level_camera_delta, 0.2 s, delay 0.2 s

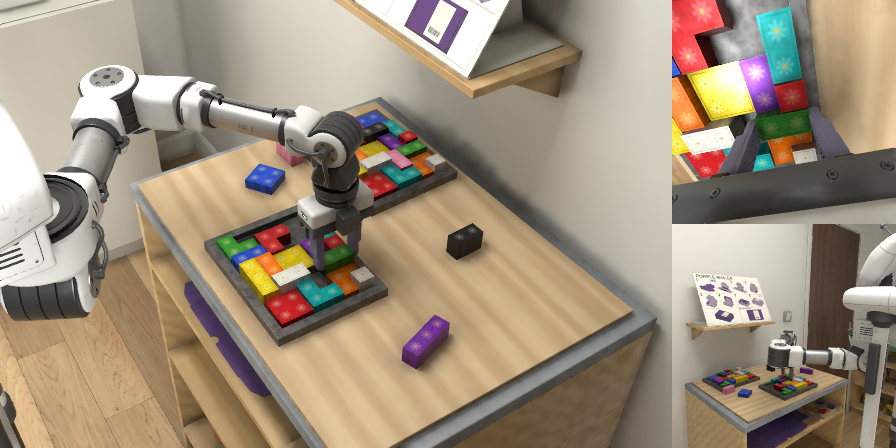R 1 895 962, 0 100 0, 84 0 54, 54. Base. Camera 953, 0 65 76, 100 0 0

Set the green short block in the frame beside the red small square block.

R500508500500500500489 B500500500
